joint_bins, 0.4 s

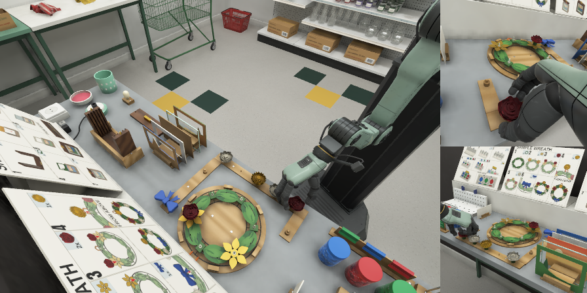R joints -4 -6 130 -1 -83 35, 533 64 36, 15 33 -93, 91 -40 0, 58, tips 20 18 149, 31 95 150, 8 94 150, -14 48 80. Torso joints 630. Camera 933 227 711, -34 -56 -76, -86 52 1

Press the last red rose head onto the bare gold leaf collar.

128 128 128 128 128 128 74 128 130 128 128 125 128 128 126 128 128 128 127 128
